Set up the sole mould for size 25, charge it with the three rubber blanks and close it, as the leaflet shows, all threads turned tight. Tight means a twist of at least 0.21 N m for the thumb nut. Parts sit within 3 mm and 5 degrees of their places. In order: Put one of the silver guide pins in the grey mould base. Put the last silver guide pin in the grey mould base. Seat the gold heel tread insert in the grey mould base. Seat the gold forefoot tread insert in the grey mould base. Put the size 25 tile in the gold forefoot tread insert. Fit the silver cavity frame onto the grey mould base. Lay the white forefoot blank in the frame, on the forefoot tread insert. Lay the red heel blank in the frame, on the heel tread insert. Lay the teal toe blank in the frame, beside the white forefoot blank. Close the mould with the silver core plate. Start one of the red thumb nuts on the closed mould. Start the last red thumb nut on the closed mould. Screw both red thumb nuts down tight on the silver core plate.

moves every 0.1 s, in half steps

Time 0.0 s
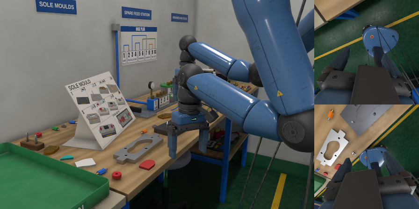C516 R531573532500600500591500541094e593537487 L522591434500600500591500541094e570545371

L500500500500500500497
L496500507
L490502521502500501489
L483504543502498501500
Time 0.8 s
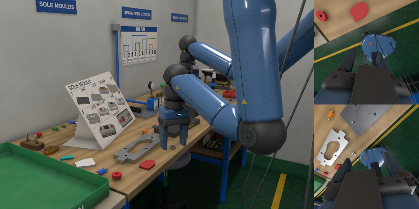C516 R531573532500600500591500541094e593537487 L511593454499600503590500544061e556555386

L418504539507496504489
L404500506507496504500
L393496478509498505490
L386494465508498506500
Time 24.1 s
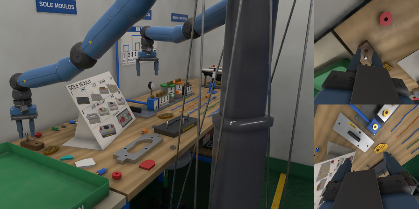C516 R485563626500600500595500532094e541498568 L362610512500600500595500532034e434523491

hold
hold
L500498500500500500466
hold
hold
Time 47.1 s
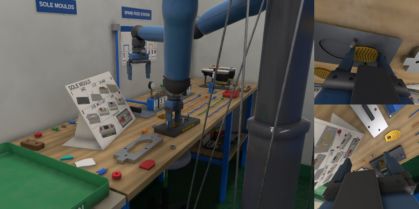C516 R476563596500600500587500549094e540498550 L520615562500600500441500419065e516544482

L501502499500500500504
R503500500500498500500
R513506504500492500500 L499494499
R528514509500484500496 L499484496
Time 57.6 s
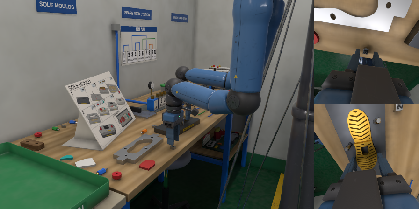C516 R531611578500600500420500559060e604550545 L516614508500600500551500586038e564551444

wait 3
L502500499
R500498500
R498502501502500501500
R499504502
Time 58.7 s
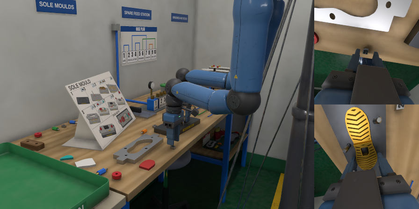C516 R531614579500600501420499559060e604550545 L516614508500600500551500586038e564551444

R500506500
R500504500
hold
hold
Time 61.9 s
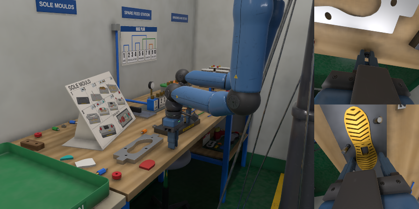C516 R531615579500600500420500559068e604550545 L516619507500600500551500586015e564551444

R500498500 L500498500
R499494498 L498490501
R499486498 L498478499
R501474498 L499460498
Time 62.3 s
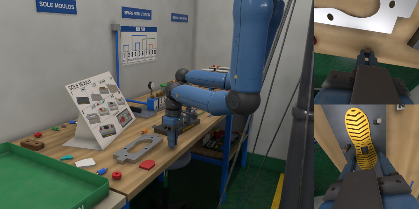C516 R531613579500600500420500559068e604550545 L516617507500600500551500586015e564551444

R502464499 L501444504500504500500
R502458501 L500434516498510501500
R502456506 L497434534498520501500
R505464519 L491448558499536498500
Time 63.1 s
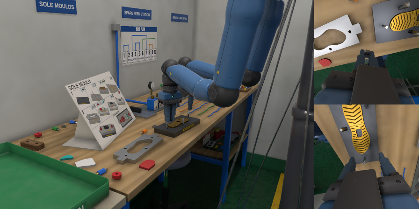C516 R535600590500600500420500559068e603550548 L513598533500600499589500546015e552549464

R525498562 L501496620502576499500
R518498545 L512500613502576499500
R511498526 L524502605502576499500
R505498511 L539506593502576499500
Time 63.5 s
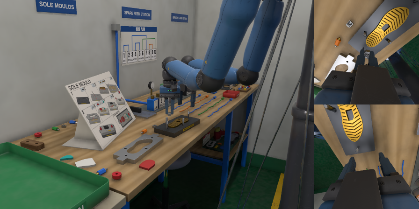C516 R539600600500600500420500560068e602549551 L515597558500600499599500489015e546541485

L548510580502572499500
L550512561502560499500
L542514541502544499500
L529520523502528499500
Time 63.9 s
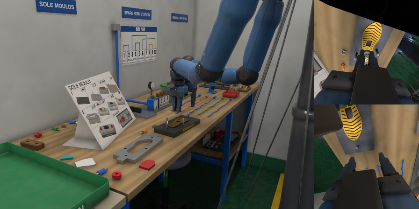C516 R540600601500600500420500559068e602549551 L525600572500600499584500446015e548535496

L515524510500514500500
L505528503500506500500
L500530500
L500524500
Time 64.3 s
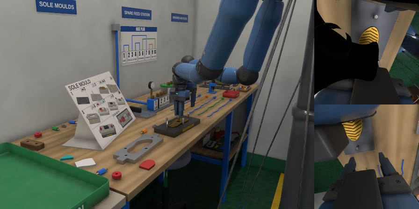C516 R539600600500600501420500559068e602549551 L527606574500600500580500440015e548534498

L500516500
L500508500
hold
hold
hold
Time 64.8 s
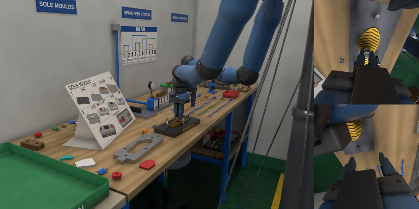C516 R540600601500600500420500559068e602549551 L527609574500600500580500441015e548534498

hold
L501502498
L501504496500498500500
L499506498
L499506498
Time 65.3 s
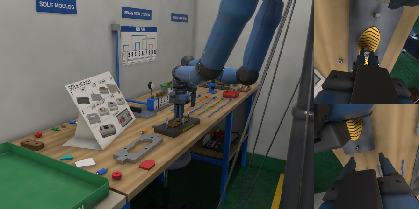C516 R540600601500600500420500559068e602549551 L527609573500600500581500441015e548534498

L500506500
L500508500
L500508500
L502508499
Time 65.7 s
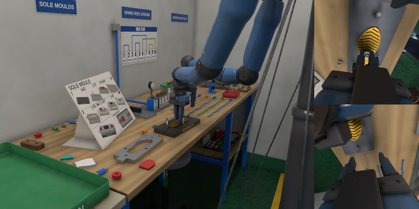C516 R540600601500600500420500559068e602549551 L527611573500600500581500441015e548533498

L500508500
L499508498
L499504498
hold
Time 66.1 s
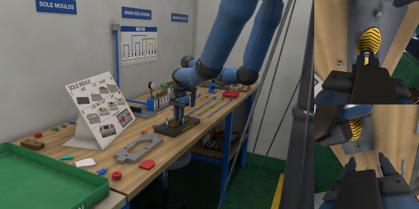C516 R540600601500600500420500559068e602549551 L527613573500600500581500441015e547533499

hold
L502500499500498500510
L502500499500498500507
hold
hold
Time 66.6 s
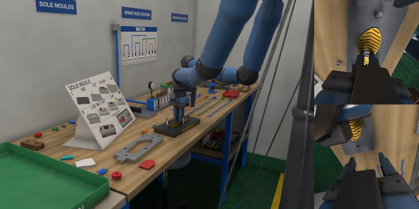C516 R539600601500600500420500559068e602549551 L527613573500600500581500442022e548533499

L500500500
hold
L500496500
L500488500
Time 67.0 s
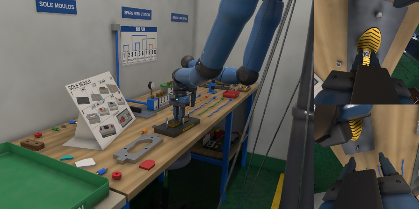C516 R540600601500600500420500559068e602549551 L527613573500600500581500442022e548533499

L499478498
L499464498
L500454500
L497456497
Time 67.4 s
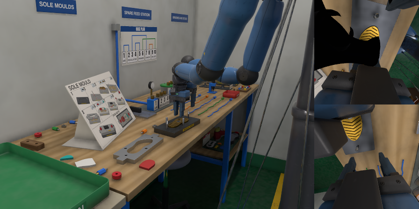C516 R540600600500600500420500559068e602549551 L527604573500600500581500442022e548535497

R499500496 L491466488500498500504
R494502487 L474478472500492500500
R489502474500498500497 L457488454500484500510
R479504452500494500500 L438498432500478500500
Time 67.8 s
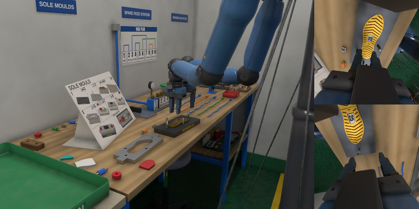C516 R538600597500600500419500559068e602549550 L520600565500600500586500449032e547538491

R467506430500492500500 L424500417500474500512
R455506410500492500495 L418500410500472500500
R448504398500494500495 L417502408500472500506
R445502395 L418502410498472501500
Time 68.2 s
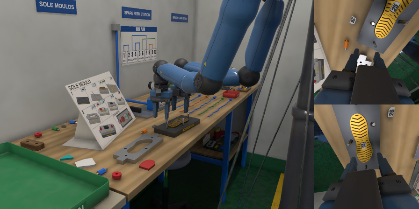C516 R529601579500600501416500554060e602550546 L504600548500600501594500466045e544543478

R441500396 L419502412498472501507
R437500397 L419500412498472501500
R437500397499500502496 L418502410498472501506
R437498395 L417502413500472500500
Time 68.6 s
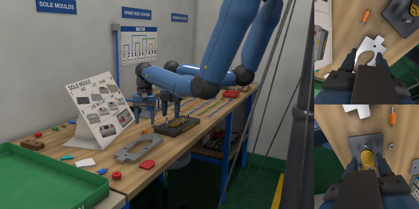C516 R514602553500600501416499554056e595548543 L484601526501600500599499490058e540545470

R437498395 L419502412500472500507
R437498395 L418500410499472502500
R437498395498500501496 L416500411499474502506
R441498394 L417502413500472500500
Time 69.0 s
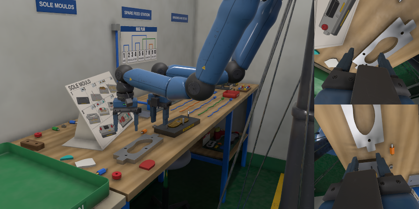C516 R500601530500600501416499554052e582544537 L465601506500600500599500511071e534545464

R445500395498498501500 L419500412500472500506
R454504396500494500500 L418500410498472501500
R463508400500492500500 L418500410498472501507
R476520417498492501500 L419500412499472502500
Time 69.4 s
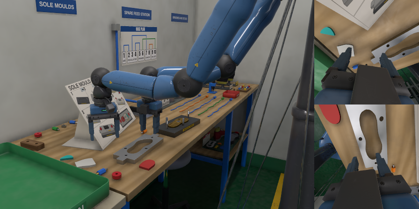C516 R491603507500600501414500550052e569537528 L447601486501600500595499532084e524541461

R485532438498492501500 L422504417499474502503
R494538462498494501500 L436516432500478500500
R497536482 L453528448500484500500
R499530496501498502500 L471542470499490502500
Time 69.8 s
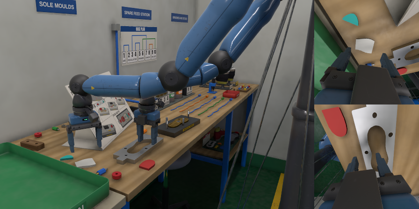C516 R489611500500600501412500547052e563532523 L434606472501600501589499546087e512536457

R500518500 L489548489
R502508501 L499538496
L500524500500500500500
hold
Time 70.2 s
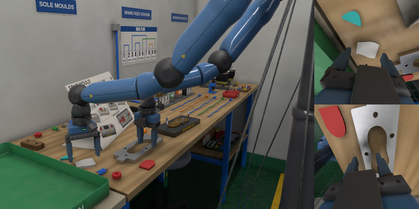C516 R490613500499600501412499547052e563532523 L433614471500600500588500547087e509533457

R500500500
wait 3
L502500499
R502500501
hold
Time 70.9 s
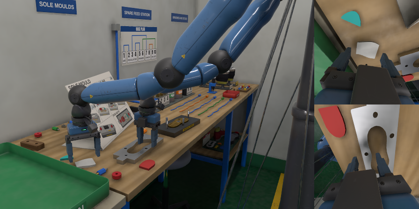C516 R490613500499600501412499547052e563532523 L433614471500600500588500547087e509533457

hold
hold
R501506502498500499500
R501514502498502499500
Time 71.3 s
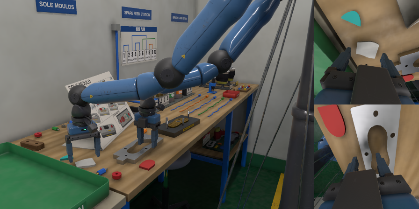C516 R490614500500600500412500547052e563532523 L433614471500600500588500547087e509533457

R501524502
R501530502
R500524500
R500516500
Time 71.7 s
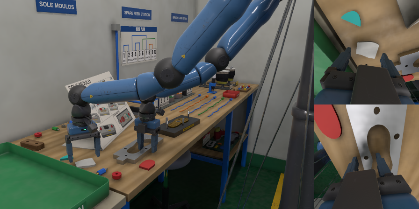C516 R490620501500600500412500547052e560529522 L433614471500600500588500547087e509533457

hold
hold
R500498500500500500462
R502500499
hold
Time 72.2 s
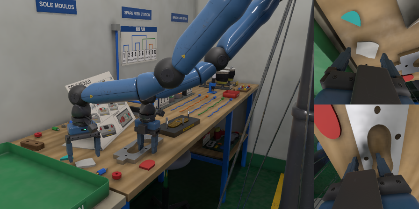C516 R490621501500600500412500547052e559529522 L433614471500600500588500547087e509533457

hold
hold
hold
hold
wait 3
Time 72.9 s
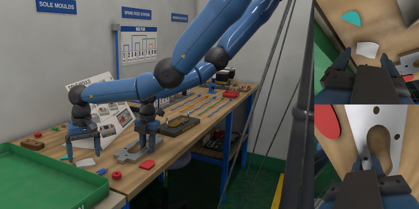C516 R490621501500600500412500547030e559529522 L433614471500600500588500547087e509533457

R502490499
R500478500
R498454499
R497436503
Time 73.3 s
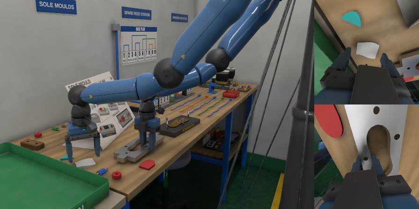C516 R490616501501600499412502548030e562531523 L433614471500600500588500547087e509533457

R502424516
R504424532501504502500
R509440558501506502500
R517460580501508502500
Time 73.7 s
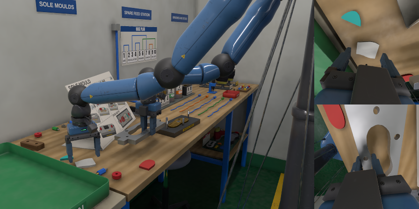C516 R491602508501600499413501549030e568536527 L433614471500600500588500547087e509533457

R534476595501508502500
R549486599501508502500
R569494595502508501500
R581496588502508501500
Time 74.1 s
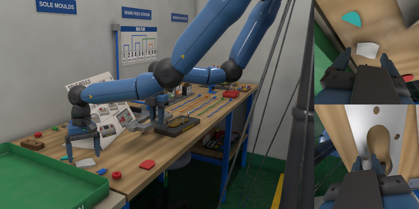C516 R501600529500600499416501555030e581544536 L433614471500600500588500547087e509533457

R587498584502508501500
R585498585502506499500
R581498588502504499500
R578500591502504501500 L500500500
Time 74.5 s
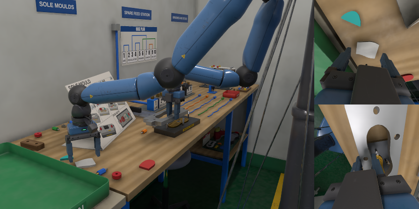C516 R520600548501600498419502558030e599549541 L433614471500600500588500547087e509533457

R566502586
R553500573
R537498552
R523498531
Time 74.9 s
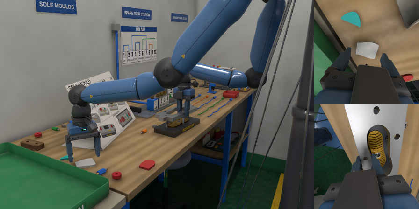C516 R532601564501600498419501559030e609551542 L433614471500600500588500547087e509533457

R508496514
R501494504
hold
hold
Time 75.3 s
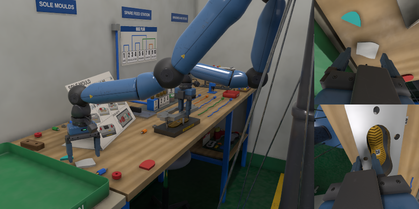C516 R534601565501600499419501559030e609551542 L433614471500600500588500547087e509533457

R500496500
R499498502503500503500
R499500502505500505500
R500502500
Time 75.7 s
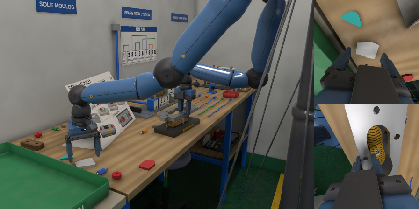C516 R533602566500600501419499559030e610551542 L433614471500600500588500547087e509533457

R500504500
R500504500
R500504500
R502504499
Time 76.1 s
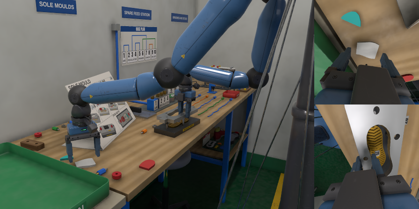C516 R533604566499600501419499559030e610551542 L433614471500600500588500547087e509533457

R502506499
R500506500
R500504500
R500504500
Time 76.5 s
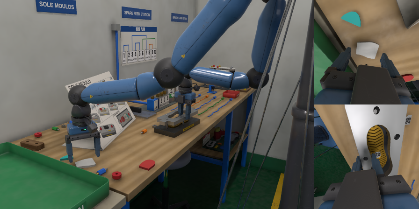C516 R533607566499600501419499559030e610551542 L433614471500600500588500547087e509533457

R502504499
R500504500
R500504500
R499504498
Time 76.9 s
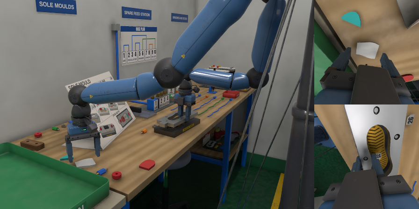C516 R533609566499600501419499559030e610551542 L433614471500600500588500547087e509533457

R499506498
R500506500
R500504500
R500504500
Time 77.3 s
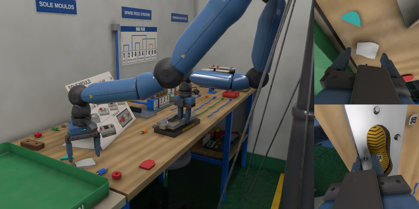C516 R533612566499600501419499559030e610551542 L433614471500600500588500547087e509533457

R500504500
R500500500
hold
R500496500502500501500
hold
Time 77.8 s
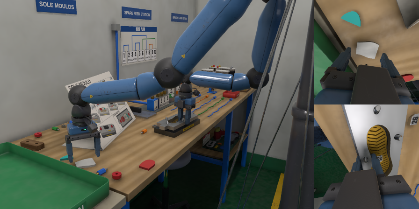C516 R533613566499600501420499559030e610551542 L433614471500600500588500547087e509533457

L500502500
L502512499
L504524499
L504528499
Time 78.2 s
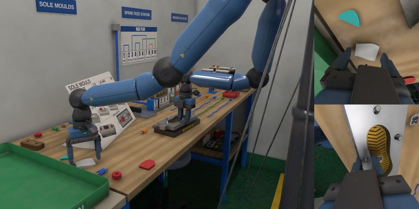C516 R533613566499600501420499559030e610551542 L434618471500600500588500547087e508532457

L502522499
L500512500
hold
hold
